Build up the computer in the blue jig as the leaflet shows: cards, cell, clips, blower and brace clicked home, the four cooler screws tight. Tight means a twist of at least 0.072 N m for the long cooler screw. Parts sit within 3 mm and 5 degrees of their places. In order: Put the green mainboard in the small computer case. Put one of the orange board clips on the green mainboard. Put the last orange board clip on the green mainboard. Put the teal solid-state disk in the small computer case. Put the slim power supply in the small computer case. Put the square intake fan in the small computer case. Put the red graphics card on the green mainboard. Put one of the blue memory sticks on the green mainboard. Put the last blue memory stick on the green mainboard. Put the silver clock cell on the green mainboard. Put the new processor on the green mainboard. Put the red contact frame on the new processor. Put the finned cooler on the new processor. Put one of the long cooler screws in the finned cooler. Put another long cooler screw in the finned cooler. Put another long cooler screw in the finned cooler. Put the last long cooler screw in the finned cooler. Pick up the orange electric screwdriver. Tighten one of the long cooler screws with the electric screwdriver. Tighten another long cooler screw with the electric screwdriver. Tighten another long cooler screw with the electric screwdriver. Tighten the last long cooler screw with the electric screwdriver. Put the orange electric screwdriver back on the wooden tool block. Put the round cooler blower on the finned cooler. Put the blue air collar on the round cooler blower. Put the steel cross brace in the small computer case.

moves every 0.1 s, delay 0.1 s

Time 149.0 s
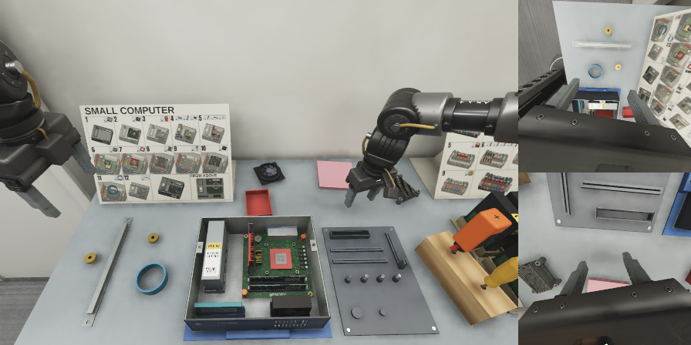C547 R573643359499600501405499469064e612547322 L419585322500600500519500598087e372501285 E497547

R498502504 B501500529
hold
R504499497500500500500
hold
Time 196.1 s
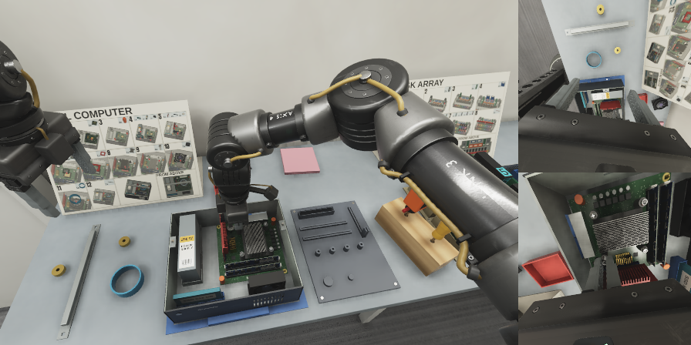C547 R488645340500600500516500401007e541547330 L419585322500600500519500598087e373501284 E497547

hold
hold
hold
R501502500e499497500
R501505500
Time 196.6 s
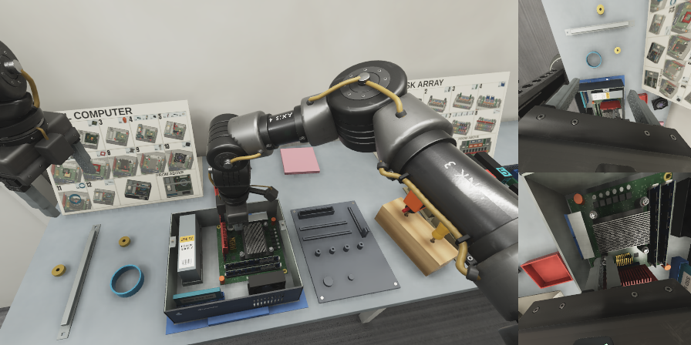C547 R488645340500600500516500401007e541548330 L419585322500600500519500598087e373501284 E497547

R500507500
R500507500
R500504500
hold
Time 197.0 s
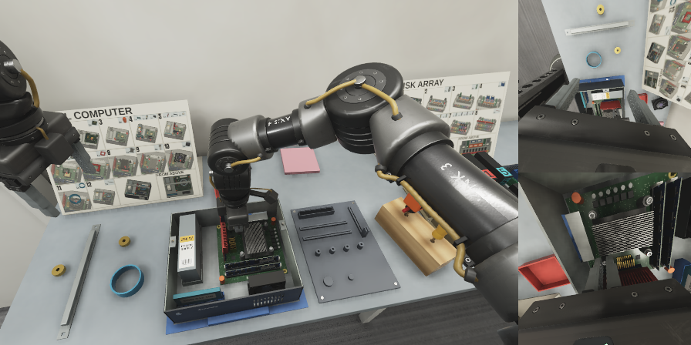C547 R488648340500600500516500401008e541549330 L419585322500600500519500598087e373501284 E497547

hold
R501500500500500500507
hold
hold
hold
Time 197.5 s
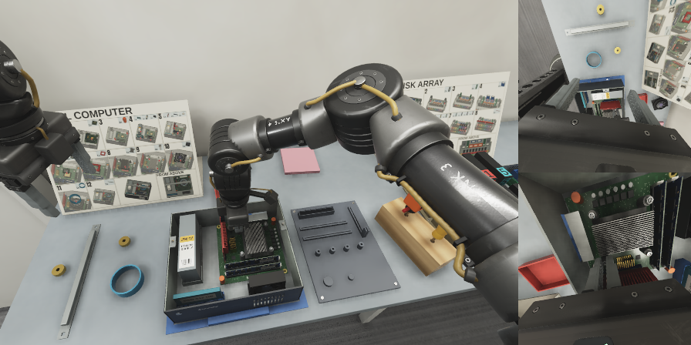C547 R488648340500600500516500401010e541549330 L419585322500600500519500598087e373501284 E497547

R500498499
R500495499
R500485500
R500472500
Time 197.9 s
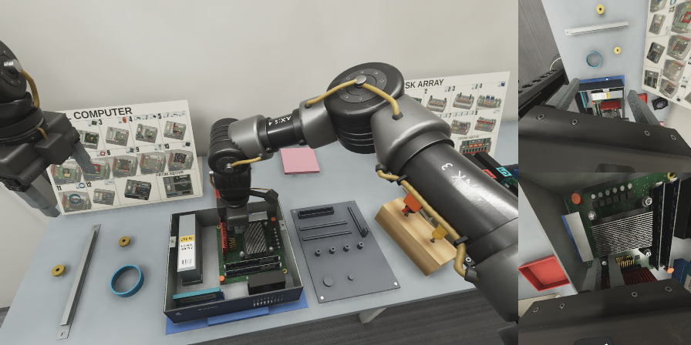C547 R488647340500600500516500401014e541548330 L419585322500600500519500598087e373501284 E497547

R502463500
R507459500
R517459501499499500540
R530463502500498500540
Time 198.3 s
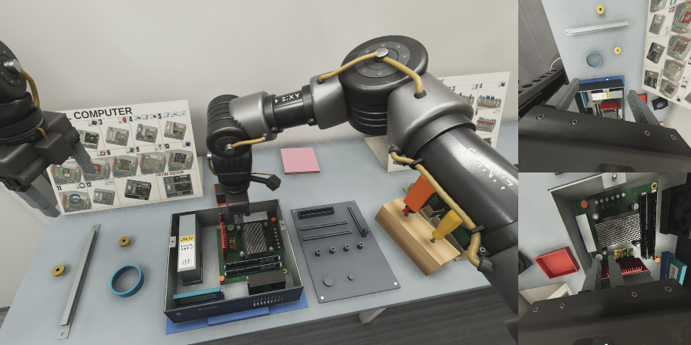C547 R490631340500600500517500401014e547535330 L419585322500600500519500598087e373501284 E497547

R541468502500497500540e541471501
R548473502500497500540
R551476503499497500528
R552479503499496499500
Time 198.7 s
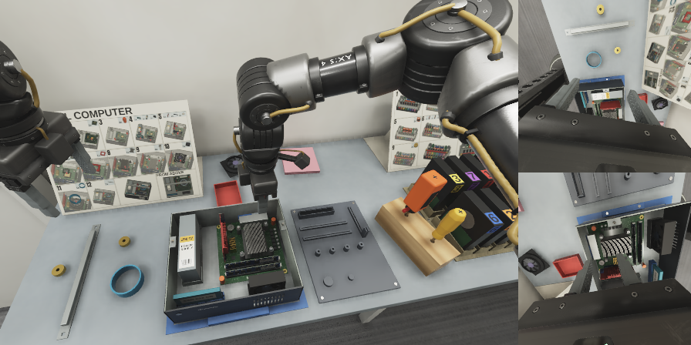C547 R508618341499600500520501402058e567525330 L419585322500600500519500598087e373501284 E497547

R553481503500496499500
R552483503500497500500e549484489
R553484503500497500500
R554483503500497500500
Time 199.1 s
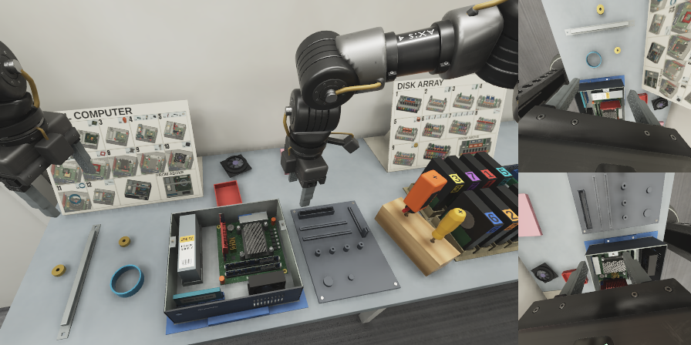C547 R528611342500600500525500403064e583520327 L419585322500600500519500598087e373501284 E497547

R554484502499496500500e542482479
R554485503499496499500e540479476
R553485503500497499500e540485475
R553486503500497500500
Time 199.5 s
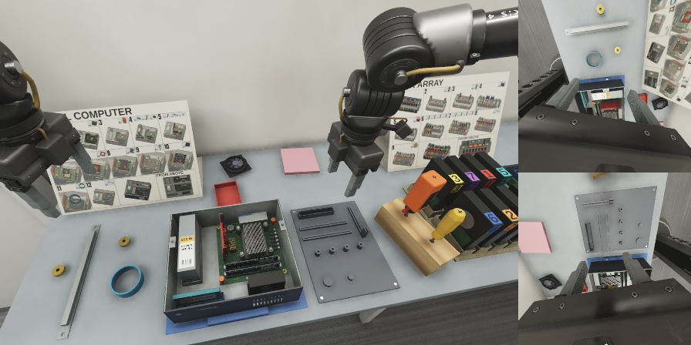C547 R553603344500600500531500405064e607512315 L419585322500600500519500598087e372501284 E497547

R554486503500497500500
R555486504500497499500
R555487503500496499500
R554488503500496500500e529498474
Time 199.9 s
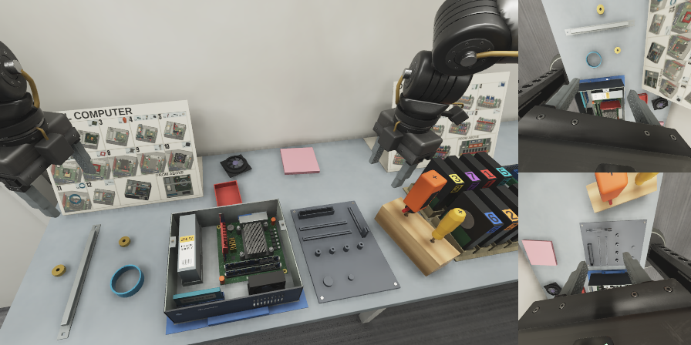C547 R576597345500600500535500406064e622511304 L419585322500600500519500598087e372501284 E497547

R552490503501497500500e525499476
R548494503500497499500e521501480
R538501502500498499500
R524509502500499499500
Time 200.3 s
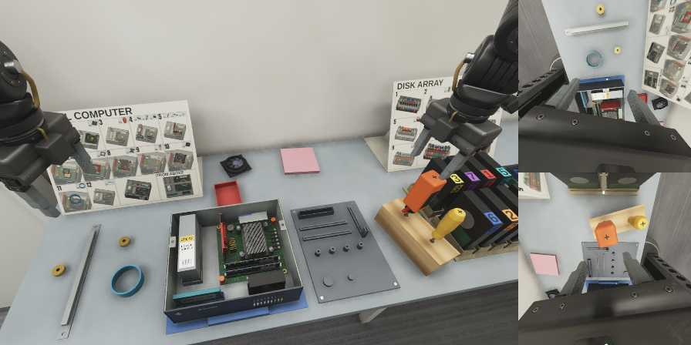C547 R598594346499600500540500408064e632512296 L419585322500600500519500598087e372501284 E497547

R512513501
R503511501
R500506500
hold
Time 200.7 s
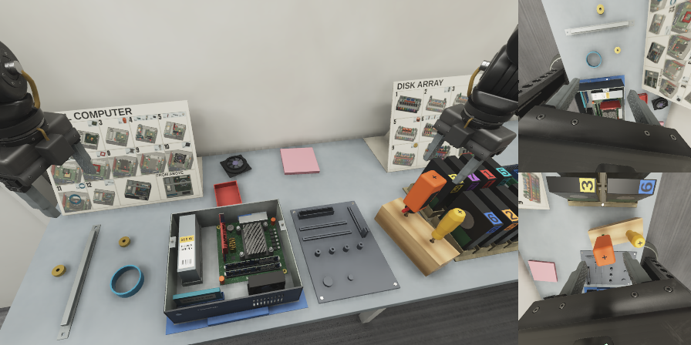C547 R603598346500600500540500409064e633515295 L419585322500600500519500598087e372501284 E497547

hold
hold
hold
R499504500500499500500
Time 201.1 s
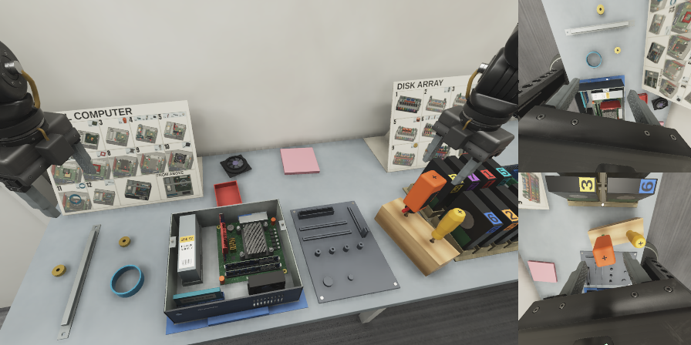C547 R603599346500600500540500409064e633515296 L419585322500600500519500598087e372501284 E497547

R498508500
R498515499
R498520499
R499523500
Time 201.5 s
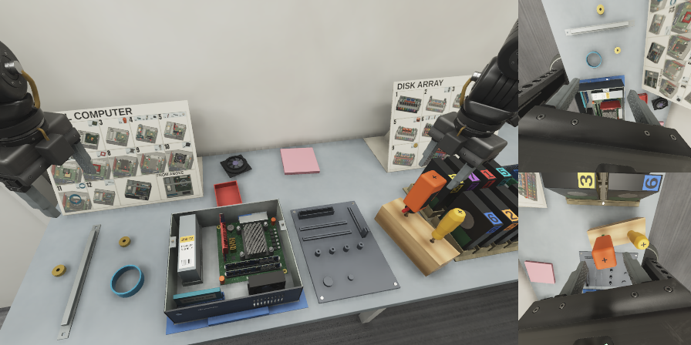C547 R602603346500600500541500409064e634517297 L419585322500600500519500598087e373501284 E497547

R500524500
R500524500
R500523500e500509504
R500523500
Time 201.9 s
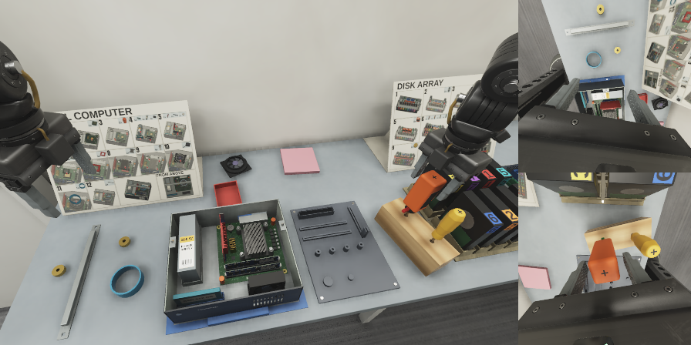C547 R602614346500600500541500409064e634522299 L419585322500600500519500598087e372501284 E497547

R500522500500499500500
R500516500e504517502
R500511500
hold
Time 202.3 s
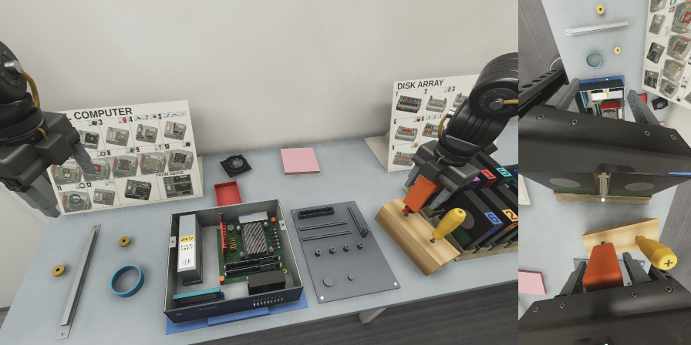C547 R602622346500600500542500409064e634527301 L419585322500600500519500598087e373501284 E497547

R500501500
hold
R500500500500500500460
R500500500500500500460
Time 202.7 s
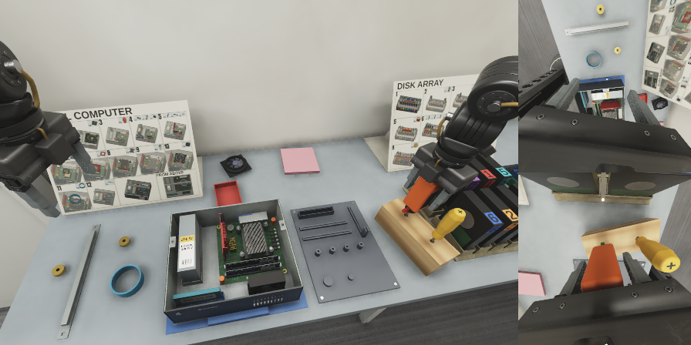C547 R602622346500600500542500409064e635529301 L419585322500600500519500598087e373501284 E497547

R500500500500500500460
R500500499500500500460
R500499499500500500460
R500499500500500500490
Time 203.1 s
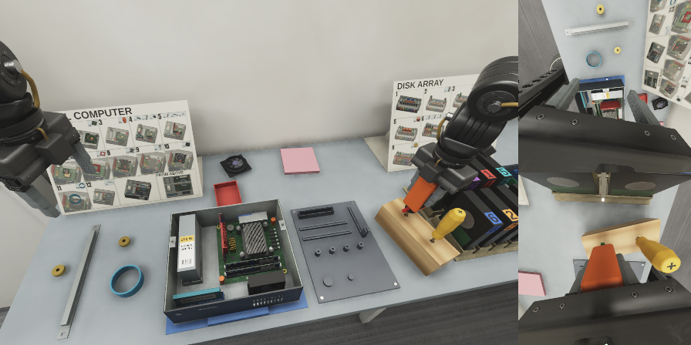C547 R602622346500600500542500409042e634529301 L419585322500600500519500598087e372501284 E497547

R500500500500500500490
R500500500500500500490
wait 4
R500496500
R500490500
R499477500
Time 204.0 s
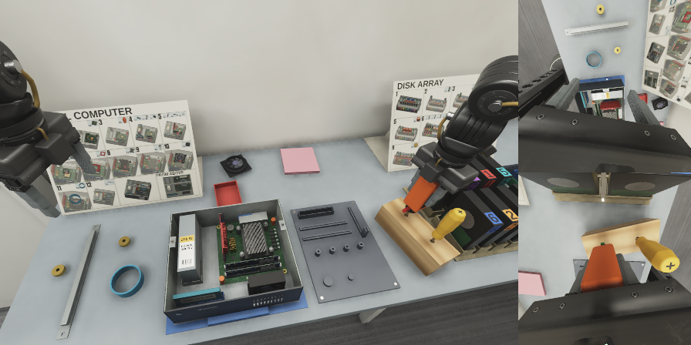C547 R602621346500600500542500409042e634528300 L419585322500600500519500598087e372501284 E497547

R499466499
R499459499
R498459499
R488467497500497500500
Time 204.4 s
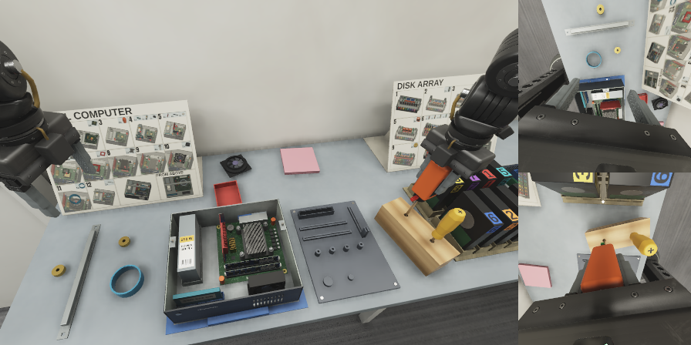C547 R602608346500600500542500409042e635523298 L419585322500600500519500598087e372501284 E497547

R475477494500493500500e488478502
R463484492500489500500e481475507
R455487490500487500500e477478511
R451489488500486500500e476484514
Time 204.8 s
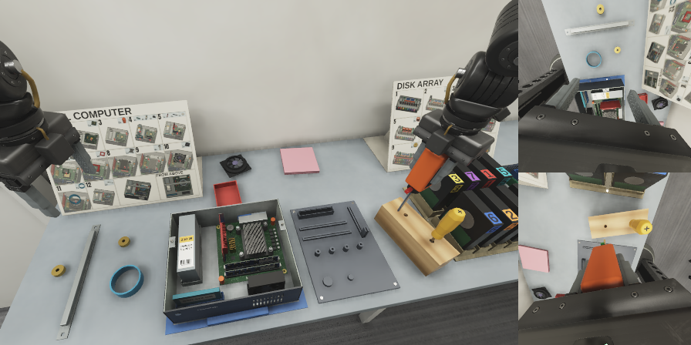C547 R587598343500600500554500416042e628512300 L419585322500600500519500598087e372501284 E497547

R451491488500485500500e475487515
R452492489500485501500e473488515
R452493489499486501500
R451493489500486500500
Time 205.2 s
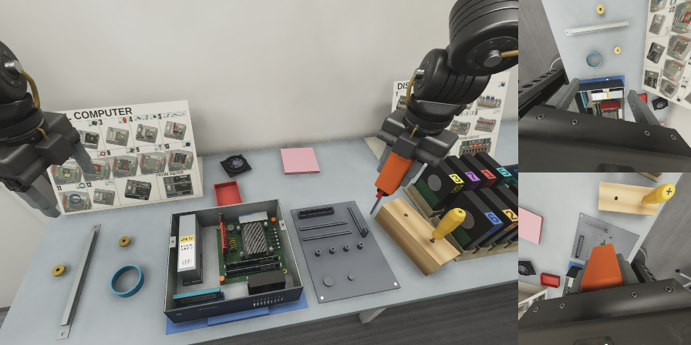C547 R569595339500600500569500428042e619508305 L419585322500600500519500598087e372501284 E497547

R451494488500486500500
R450494488500486500500
R450494489500486501500e460489513
R451495489500486501500
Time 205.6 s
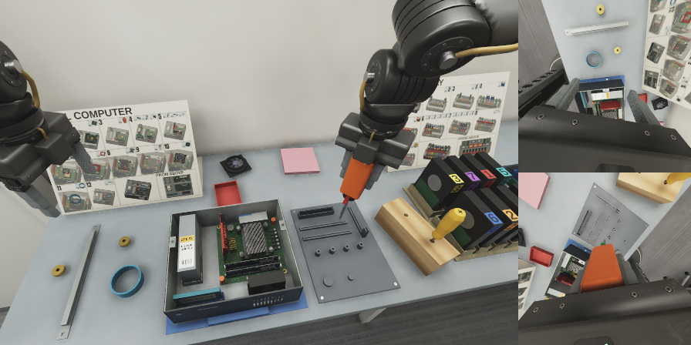C547 R546593334500600500584500446042e600503313 L419585322500600500519500598087e373501284 E497547

R451495489500485500500
R451496488500485500500
R451497488500486500500
R451499488500486501500e455496505
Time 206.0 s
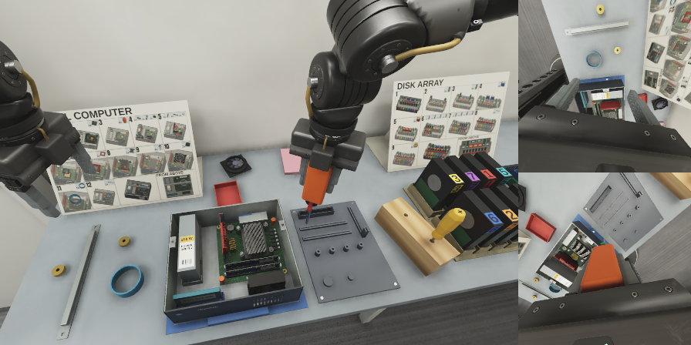C547 R527592329500600500593500463042e586500317 L419585322500600500519500598087e373501284 E497547

R451500489500486501500e454497503
R452503489500486500500e455504505
R453508489500486500500
R456515490500487500500
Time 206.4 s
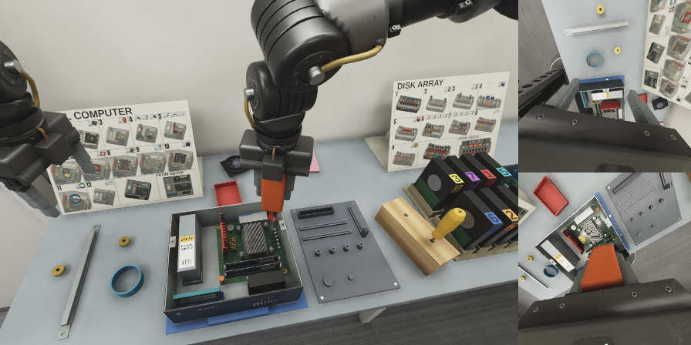C547 R506593325500600500599500483042e567500320 L419585322500600500519500598087e373501284 E497547

R461521491500488501500
R473525493500492501500
R486526497500496500500
R495520499500498500500
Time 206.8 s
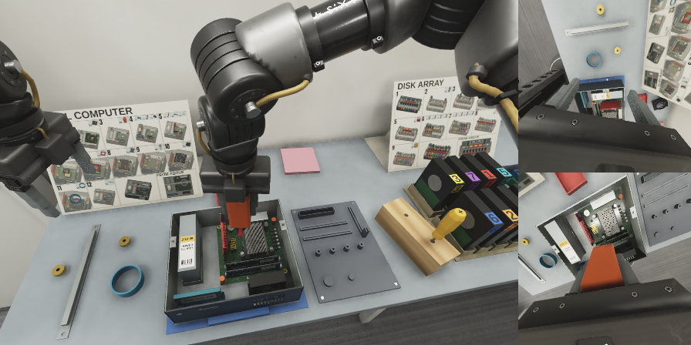C547 R492603322500600500600500498042e550507322 L420585322500600500519500598087e373501284 E497547

R499511500
R501503500
R501500499
hold
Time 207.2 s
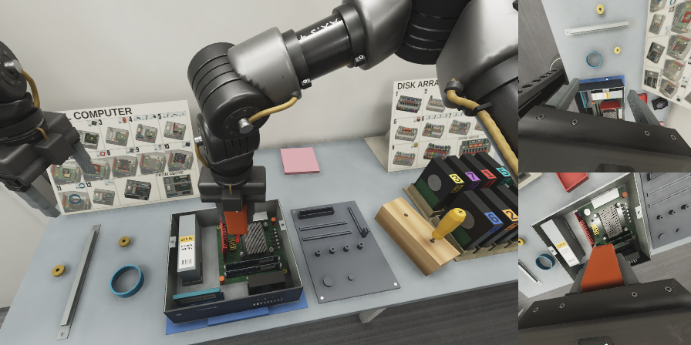C547 R491607322500600500600500499042e547511323 L419585322500600500519500598087e373501284 E497547

hold
hold
R501502500
R501506500
R500508500
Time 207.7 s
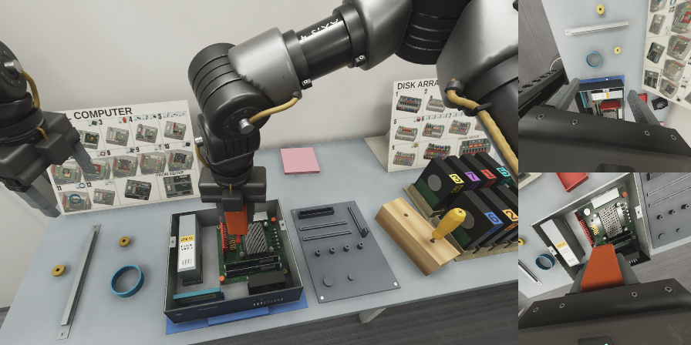C547 R491608322500600500600500499042e547512323 L419585322500600500519500598087e373501284 E497547

R500508500
R500508499
R500508499
R500508499
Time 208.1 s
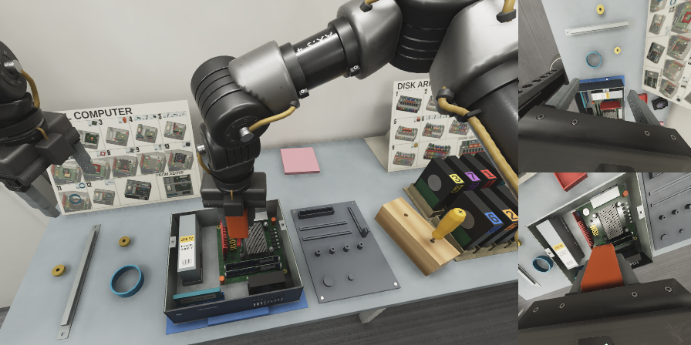C547 R491611322500600500600500499042e547514324 L419585322500600500519500598087e373501284 E497547

R500511500
hold
hold
hold
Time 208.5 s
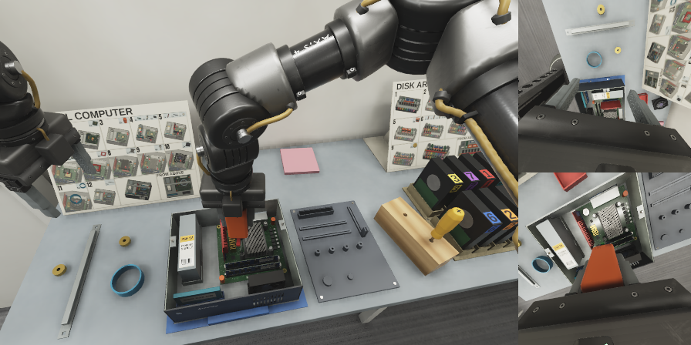C547 R491612322500600501600500499042e546515325 L419585322500600500519500598087e372501285 E497547

hold
hold
hold
hold
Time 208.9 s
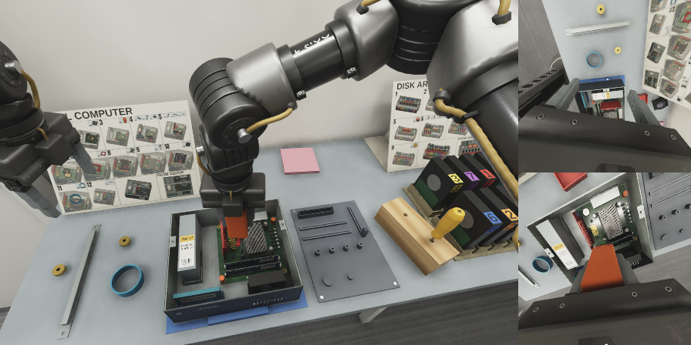C547 R491612322500600500600500499042e546515325 L419585322500600500519500598087e372501285 E497547

hold
hold
hold
hold
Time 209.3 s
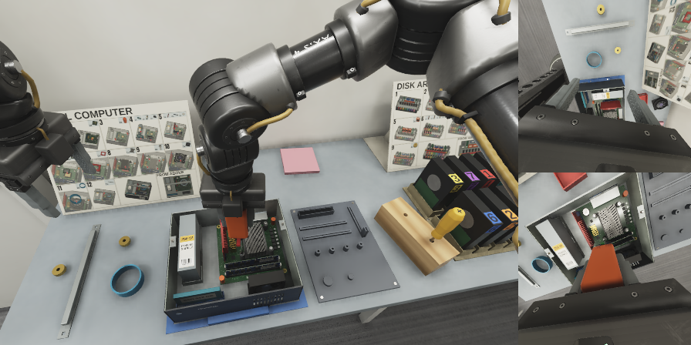C547 R491612322500600500600500499042e546515325 L419585322500600500519500598087e372501285 E497547

hold
hold
hold
hold
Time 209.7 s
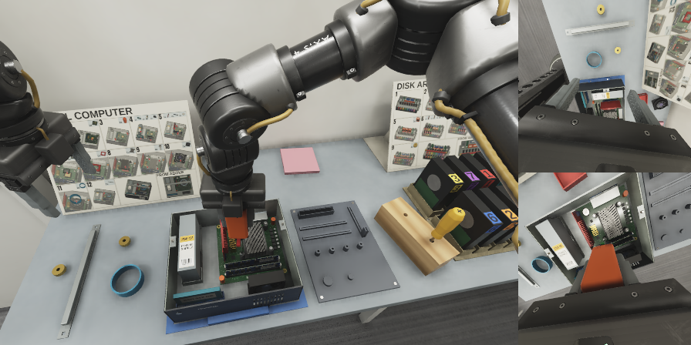C547 R491612322500600500600500499042e546515325 L419585322500600500519500598087e372501285 E497547

hold
hold
R501508500
hold
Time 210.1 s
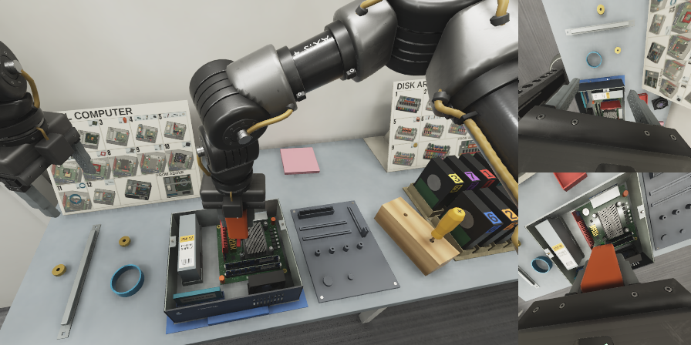C547 R491612322500600500600500499042e546515325 L419585322500600500519500598087e372501285 E497547

hold
hold
R500507500499501500500
hold
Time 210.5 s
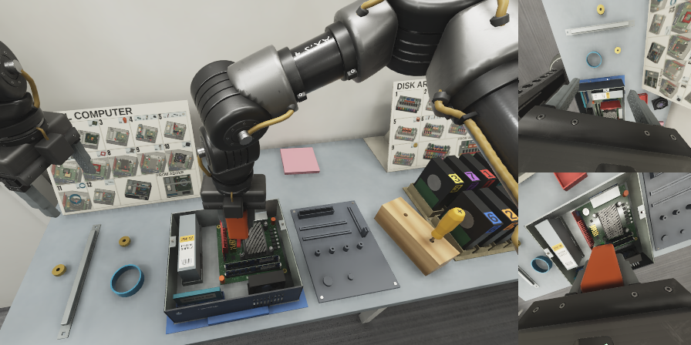C547 R491612322500600500600500500042e546515325 L419585322500600500519500598087e372501284 E497547

hold
R501507500
hold
hold
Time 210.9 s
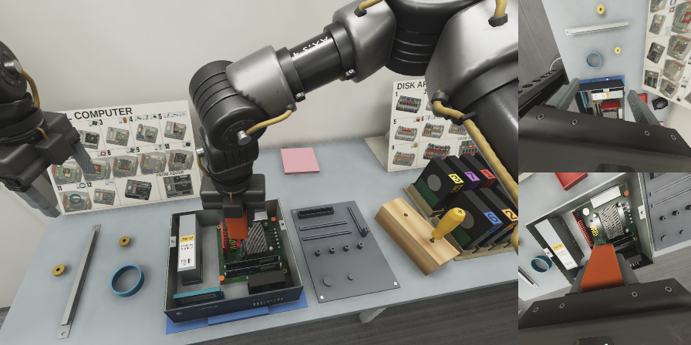C547 R491612322501600500600499501042e546515325 L419585322500600500519500598087e373501284 E497547

hold
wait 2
R501505500
R501504500
R501502500
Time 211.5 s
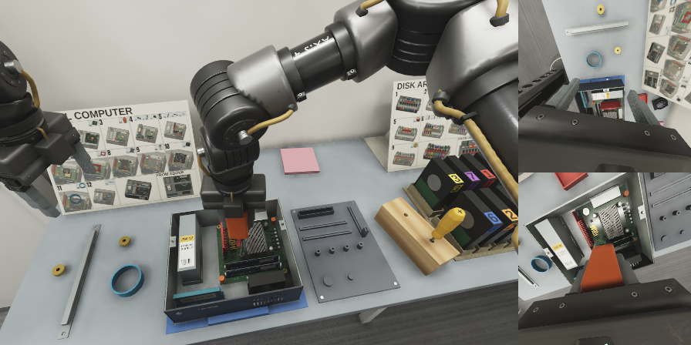C547 R491612322500600500600500500042e546515325 L419585322500600500519500598087e373501284 E497547

R501501500
R501500500500498500500
R500500500500495500500
R500500500500493500500
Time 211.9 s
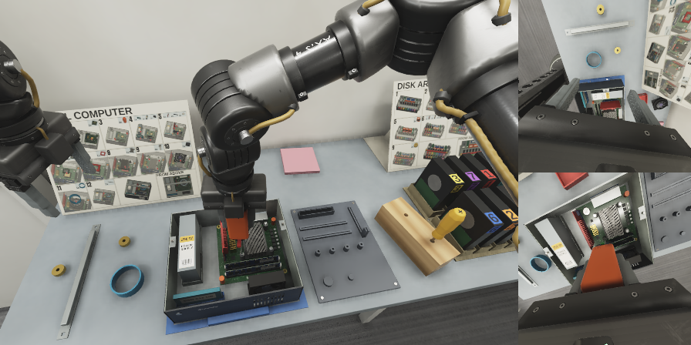C547 R491612322500600500600500504042e546515325 L419585322500600500519500598087e373501284 E497547

R500499500500493500500
R500499500500495500500
hold
R501498500
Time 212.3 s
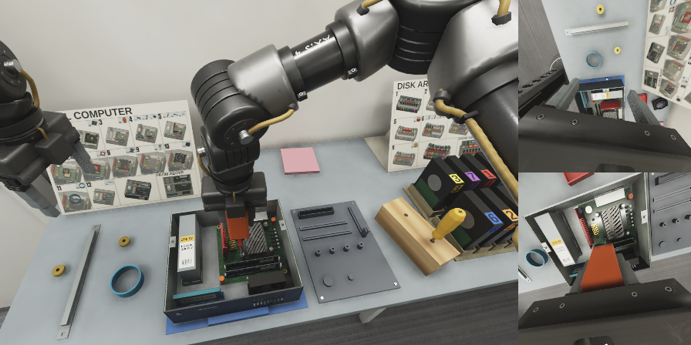C547 R491612322500600500599500511042e546515324 L419585322500600500519500598087e373501284 E497547

R501496499
R500495499
R500495500
R500495500e500495498
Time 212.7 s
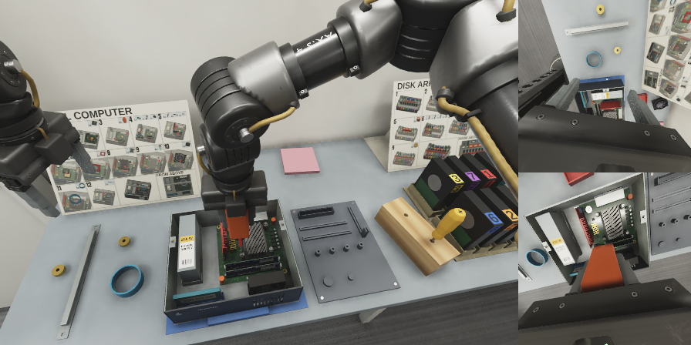C547 R491611322500600500599500511042e546514324 L419585322500600500519500598087e373501284 E497547

R500493500e501493497
R502488503e504490497
R506484507500501500500e508489497
R513487516500503500500e514492499
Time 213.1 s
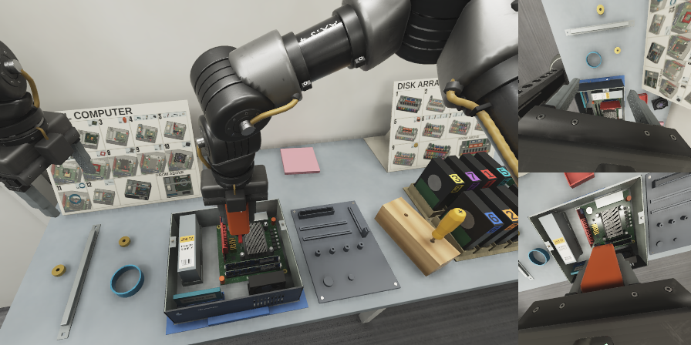C547 R492607323500600500599500510042e548510323 L420585322500600500519500598087e373501284 E497547

R519493525500504500500e519497502
R523499532500505500500e521501504
R524503534500506500500e520504505
R522505531500505500500e517506505
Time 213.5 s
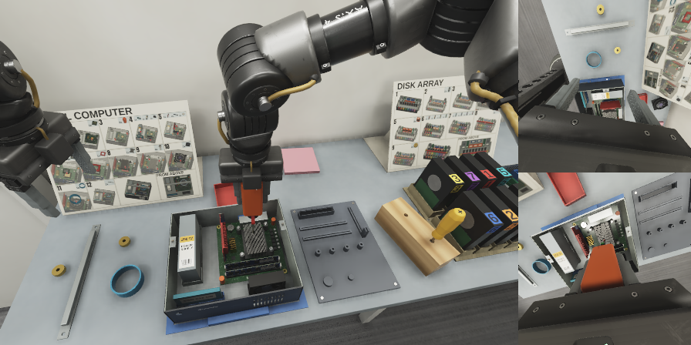C547 R500606334500600500600500504042e554510324 L419585322500600500519500598087e373501284 E497547

R518504525500504500500e513504503
R512503515
R506501507501502500500
hold
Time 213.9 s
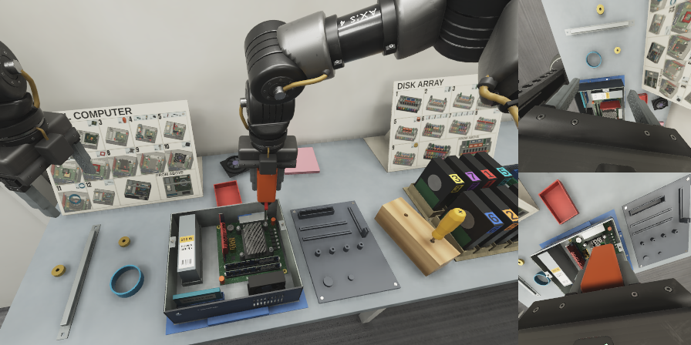C547 R506608343500600499600500499042e560512325 L419585322500600500519500598087e372501284 E497547

hold
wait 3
R500498500
hold
hold
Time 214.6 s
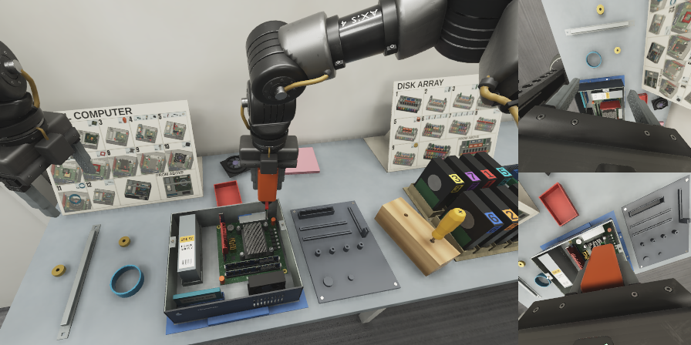C547 R507608343500600500600500498042e560512325 L419585322500600500519500598087e373501284 E497547

hold
R500503500
R500506500
R499508500
R499507500500499500500
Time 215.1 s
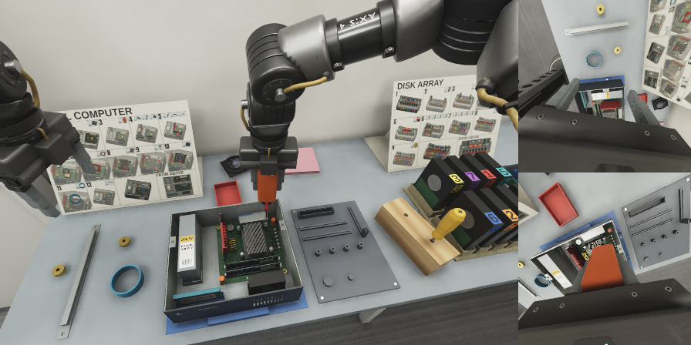C547 R507609343500600500600500498042e560513326 L419585322500600500519500598087e373501284 E497547

R500508500
R501508499
R500509499
R500511500
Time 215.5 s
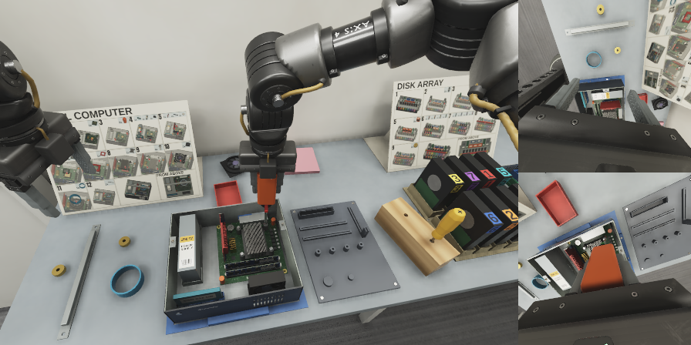C547 R506611344500600500600500499042e559515327 L419585322500600500519500598087e373501284 E497547

hold
R501511501
hold
hold
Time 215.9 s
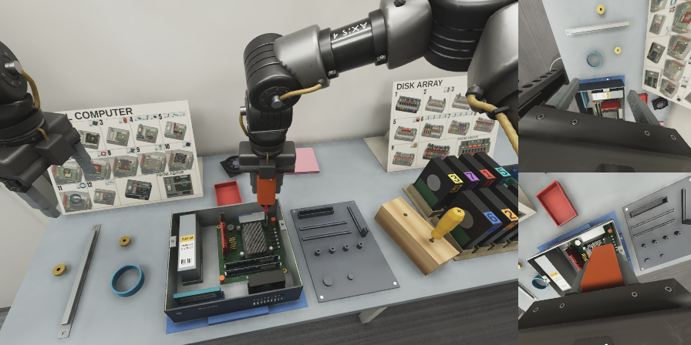C547 R506612344501600500600499499042e559515327 L419585322500600500519500598087e373501285 E497547

hold
hold
hold
hold
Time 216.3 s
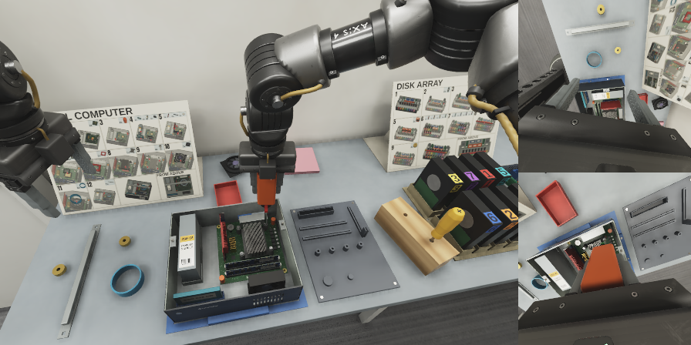C547 R506612344501600500600499499042e559515327 L419585322500600500519500598087e373501285 E497547

hold
hold
hold
hold
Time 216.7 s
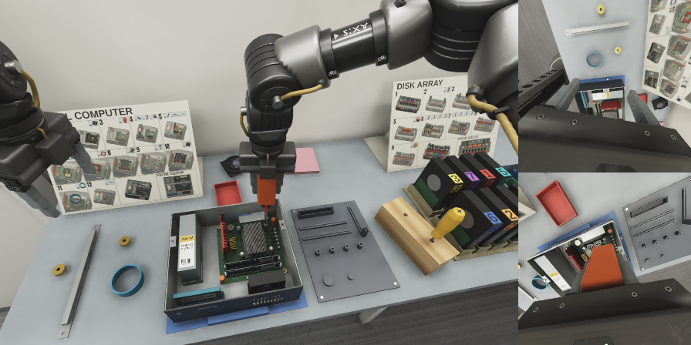C547 R506612344501600500600499499042e559515327 L419585322500600500519500598087e373501285 E497547

hold
hold
hold
hold
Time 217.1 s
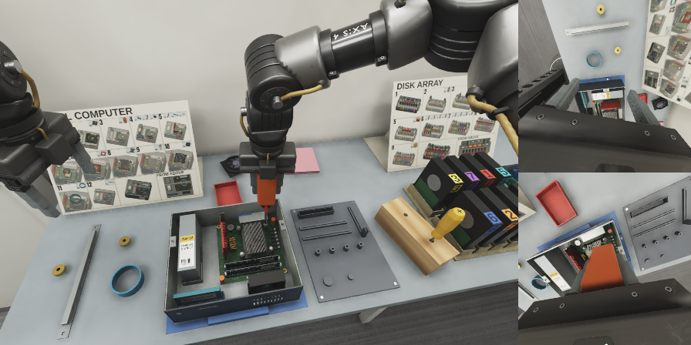C547 R506612344501600500600499499042e559515327 L419585322500600500519500598087e373501285 E497547

hold
hold
hold
hold
